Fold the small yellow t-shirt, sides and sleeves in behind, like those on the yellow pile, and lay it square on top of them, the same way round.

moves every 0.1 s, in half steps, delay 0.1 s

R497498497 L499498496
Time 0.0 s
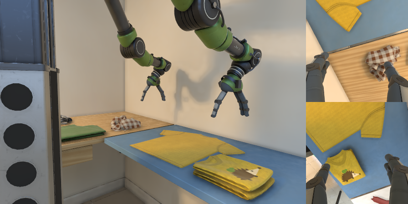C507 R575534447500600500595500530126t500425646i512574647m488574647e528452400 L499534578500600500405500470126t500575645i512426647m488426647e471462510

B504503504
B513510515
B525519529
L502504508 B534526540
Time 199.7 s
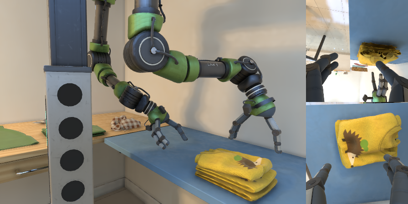C507 R581550408496600504434494575125t500428646i512570646m488571647e492484386 L519556425551565444574500567090t500554645i512447647m488448647e429481505

R498508521496500495500 L519498464
R495508520495500495500 L519498464
R495508518495500495500 L519498465502500501500
R494508516 L520500467
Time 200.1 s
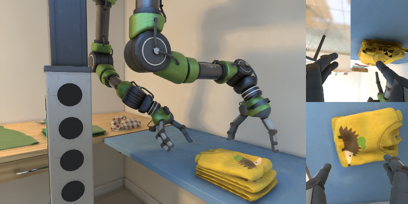C507 R581552412498600502434498575125t500428646i512570646m488571647e493484386 L522555419551566445574500567090t500554645i512447647m488448647e433482501

R494510514497500497500 L520498467
R494510514 L518500468502500501500
R494510514 L520502467
R494510514 L520504467503500503500
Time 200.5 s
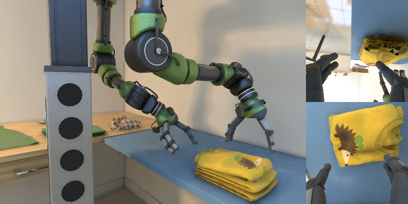C507 R580554414500600500434500575125t500428646i512570646m488571647e494484386 L526555414550567445574500567090t500554645i512447647m488448647e437483496

R493512512 L522506469
R493514512 L522506469503500503500
R494514510 L521506471
R494514510 L520506474502500501500
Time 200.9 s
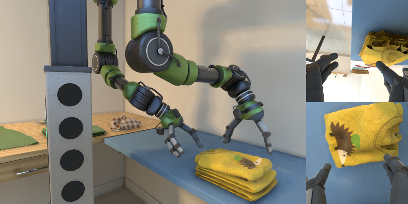C507 R579556416500600500434500575125t500428646i512570646m488571647e494484386 L529557409549569446574500567090t500554645i512447647m488448647e441484491

R494514508 L516508477502500501500
R495514505 L514510482503500503500
R497514503 L509510487
R497512503 L504510493
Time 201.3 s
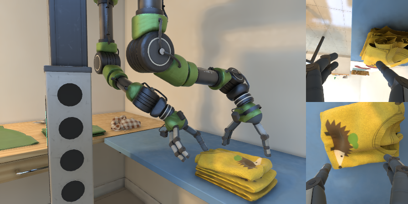C507 R579558418500600500434500575125t500428646i512570646m488571647e495484387 L532558405548570447574500567090t500554645i512447647m488448647e444484486

R496514501 L501510496
R496512501 L499510498
R498512501 L499512498
R498512501 L499512498
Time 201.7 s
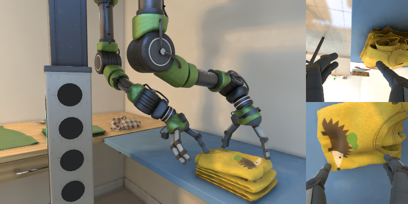C507 R579560418500600500434500575125t500428646i512570646m488571647e496484387 L533560404548571448574500567090t500554645i512447647m488448647e446484484

R498514501 L499512498
R498512501 L498512499
R498510501 L498510499
R498510501 L498510499
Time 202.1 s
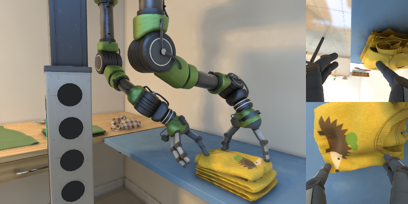C507 R579563418500600500434500575125t500428646i512570646m488571647e496484387 L533562404548571448574500567090t500554645i512447647m488448647e447484483

R498510501 L498510501
R498508501 L498510501
R500506500 L498508501
R500506500 L498506501
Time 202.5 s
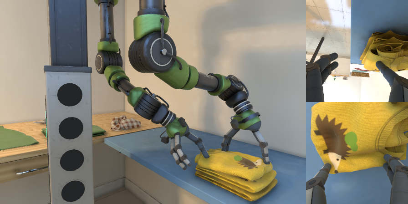C507 R579564418500600500434500575125t500428646i512570646m488571647e497484388 L533564404548571448574500567090t500554645i512447647m488448647e447484482

L498506501
R498504499
L498504499
hold
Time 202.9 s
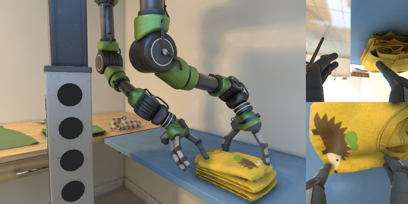C507 R579565418500600500434500575125t500428646i512570646m488571647e497484388 L533565404548571448574500567090t500554645i512447647m488448647e448484482

hold
R498500501t500499499
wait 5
R496498501t500500501 L496498501
Rt500501501
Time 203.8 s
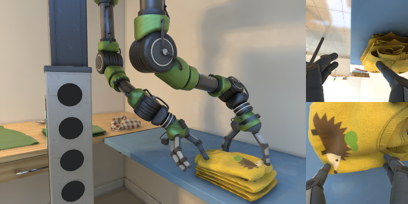C507 R579566418500600500434500575126t500427645i512570646m488571647e497484388 L533565404548571448574500567090t500554645i512447647m488448647e448484481

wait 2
L498500501
R498502499 L498502501
hold
R498504499 L498504501
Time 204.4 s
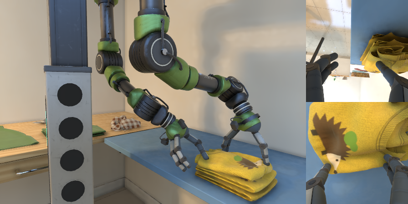C507 R579566418500600500434500575126t500428646i512570646m488571647e497484388 L533565404548571448574500567090t500554645i512447647m488448647e448484482

R498504501 L498504501
R498504501 L498506501
R498504501
L498504499
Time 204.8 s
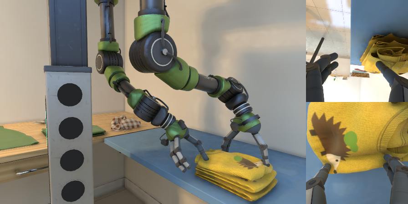C507 R579566418500600500434500575126t500428646i512571646m488571647e497484388 L533566404548571448574500567090t500554645i512447647m488448647e448484481

R498502501
R498502501 L498502499
hold
hold
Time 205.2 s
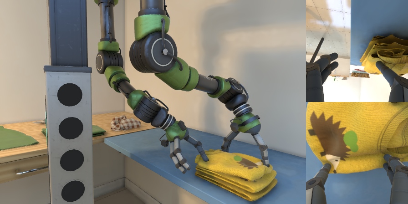C507 R579567418500600500434500575126t500428646i512571646m488571647e497484388 L533567404548571448574500567090t500554645i512447647m488448647e448484481

hold
Rt500501500
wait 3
Ri500501501
Rt500500499
hold
Rt500499500
hold
R501500502
R501500504i500500499
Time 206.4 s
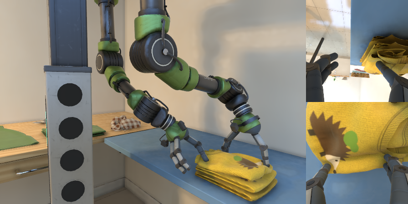C507 R579567418500600500434500575126t500427645i512571647m488571647e497484388 L533567404548571448574500567090t500554645i512447647m488448647e448484481

R504500505
R504500505
R505498505t500501500
R505498505
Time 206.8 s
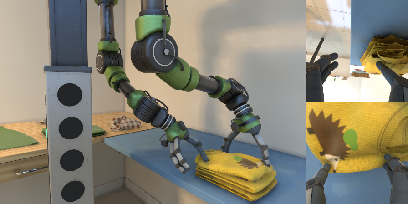C507 R579567419500600500434500575126t500427645i512571646m488571647e498484388 L533567404548571448574500567090t500554645i512447647m488448647e448484481

R505498505
R504500505
R504500507
R504500507t500500501
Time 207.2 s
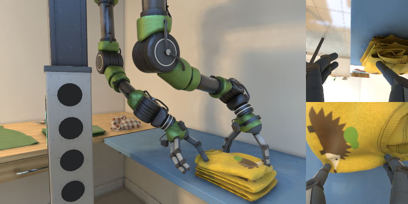C507 R580567419500600500434500575126t500428645i512572646m488571647e499484389 L533567404548571448574500567090t500554645i512447647m488448647e448484481

R504498507
R504500505i500499500
R504500505
R503500503
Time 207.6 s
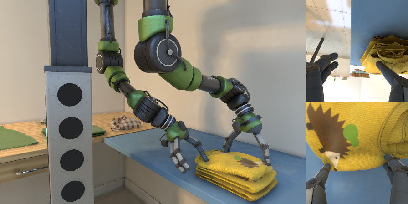C507 R581567421500600500434500575126t500428646i512571646m488571647e500484390 L533567404548571448574500567090t500554645i512447647m488448647e448484481

R503498503
R503498503
Rt500500499
hold
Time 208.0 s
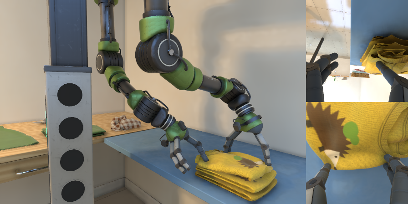C507 R582567421500600500434500575126t500428646i512571646m488571647e501484390 L533567404548571448574500567090t500554645i512447647m488448647e448484481

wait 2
Ri500500501
hold
R498496501 L498496501
R498494501
R498490501 L498492501
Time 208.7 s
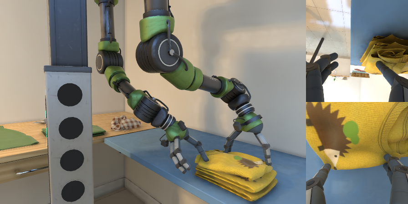C507 R582567421500600500434500575126t500428645i512571647m488571647e501484391 L533567404548571448574500567090t500554645i512447647m488448647e448484481

R498486501 L498488501
R498482501 L498484501
R496478499 L496480501
R496472499 L497476503
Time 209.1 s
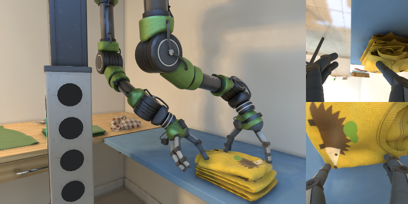C507 R582565421500600500434500575126t500428645i512571647m488571647e501484390 L533565404548571447574500567090t500554645i512447647m488448647e448484482

R495468497 L493474504
R495468497 L489470511
R495468497 L482470518
R493468496 L475468528499500498500
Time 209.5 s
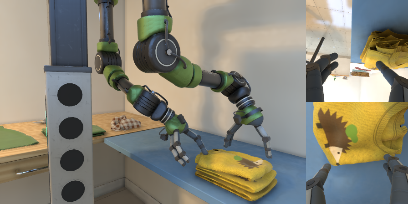C507 R582560421500600500434500575126t500428645i512571647m488571647e499484389 L532561405548571448574500567090t500554645i512447647m488448647e446484484

R493466496 L469470538
R491466496 L465470545
R490468494 L462470550498500499500
R488468495 L463474552
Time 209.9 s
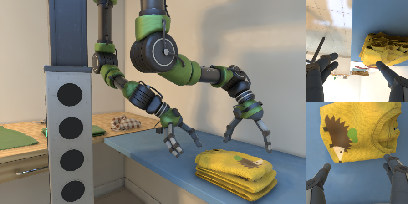C507 R581555420500600500434500575126t500428645i512571647m488571647e498484388 L528556411548570447574500567090t500554645i512447647m488448647e440484491

R488468493 L465476551
R488468493 L468480550
R486470494 L468482550
R486470494 L469484552
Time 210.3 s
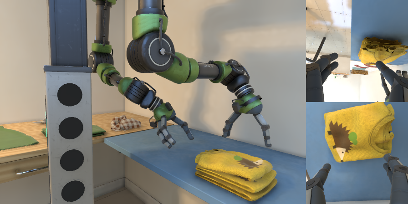C507 R579550419500600500434500575126t500428645i512571647m488571647e495484387 L522552420548570447574501567090t500554645i512447647m488448647e434482500

R484470494 L470484554
R484472494 L470486556
R481472493 L471486558
R481474493 L472488556
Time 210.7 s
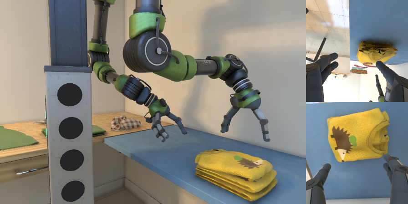C507 R577545419500600500434500575126t500428645i512571647m488571647e493484385 L518550429548570447574501567090t500554645i512447647m488448647e427480507

R479476493 L473490553
R482478495 L478492546
R486482494 L480494539
R488486495 L486496531
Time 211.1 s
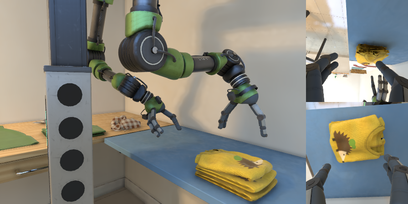C507 R574542418500600500434500575126t500428645i512571647m488571647e491484384 L513548437548570447574501567090t500554645i512447647m488448647e420477512

R491490496 L489498522
L494500514
hold
hold
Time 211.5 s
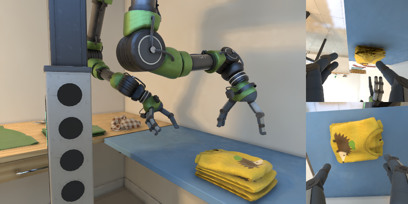C507 R573540417500600500434500575126t500428645i512571647m488571647e489484383 L512548441548570447574500567090t500554645i512447647m488448647e416475514

hold
R496504493t500504501i500499500m500498500
R490512488t500505501i500496500m500495500
R484526480t500504500i500497499
R480536472i500497499
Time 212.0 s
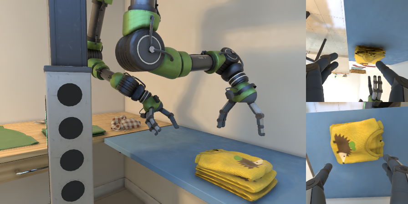C507 R572541416500600500434500575119t500432646i512568647m488567647e489484382 L512548441548570447574500567090t500554645i512447647m488448647e416475514

R479544469t500504501i500499501m500498501
R479546471t500501500i500499500m500500499
R481546476
R484548480t500498499m500501499
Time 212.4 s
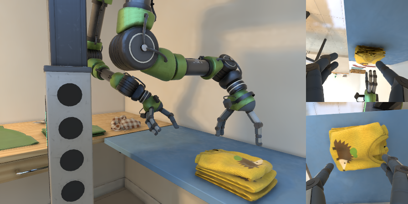C507 R569548412500600500434500575114t500434646i512566647m488565647e485483380 L512548441548570447574500567090t500554645i512447647m488448647e416475514

R487546483m500501500
R490544486t500499500
R492536492
R494528493
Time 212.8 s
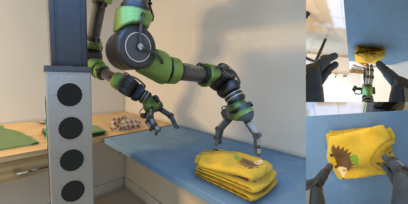C507 R567556409500600500434500575116t500432645i512566647m488566646e483483379 L512548441548570447574500567090t500554645i512447647m488448647e416475514

R497516497
hold
hold
hold
